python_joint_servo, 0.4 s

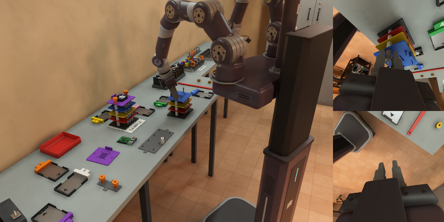R joints 18 20 34 102 0 24 -78, 391 -294 1067, 0 0 -100, 87 -50 0, 21. L joints 0 41 37 79 33 35 37, 437 118 981, -13 -31 -94, 92 -40 0, 21. Torso joints 887. Base. Camera -554 1022 1604, 67 -57 -47, -66 -75 -4
right.servo_j([0.308, 0.348, 0.595, 1.780, 0.004, 0.416, -1.362])
right.gripper.move(0.021)
left.servo_j([-0.002, 0.723, 0.640, 1.380, 0.573, 0.617, 0.652])
left.gripper.move(0.021)
torso.move(0.887)
base.move(0.000, 0.000, 0.000)

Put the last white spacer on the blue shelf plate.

right.servo_j([0.308, 0.347, 0.596, 1.781, 0.004, 0.415, -1.363])
left.servo_j([0.004, 0.638, 0.625, 1.440, 0.542, 0.651, 0.683])
